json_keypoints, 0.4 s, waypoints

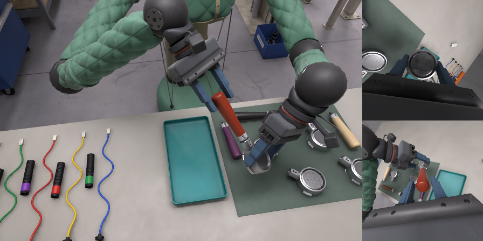R 818 -242 1100, 62 37 -69, 38 -91 -14, 42. L 933 -174 986, 21 -51 -84, 16 -83 54, 69. Camera 1113 -421 1506, -55 16 -82, 31 95 -2
{"right": {"points": [743.2, -286.3, 1183.3, 806.3, -214.2, 1104.7, 829.9, -270.5, 1096.2]}, "left": {"points": [907.8, -113.6, 1086.7, 940.0, -211.1, 1010.2, 925.3, -137.5, 962.2]}}

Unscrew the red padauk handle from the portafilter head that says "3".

{"right": {"points": [742.6, -286.1, 1182.9, 827.3, -220.8, 1120.3, 807.9, -263.3, 1080.1]}, "left": {"points": [908.2, -113.8, 1088.5, 938.9, -207.0, 1009.0, 926.1, -141.4, 966.5]}}
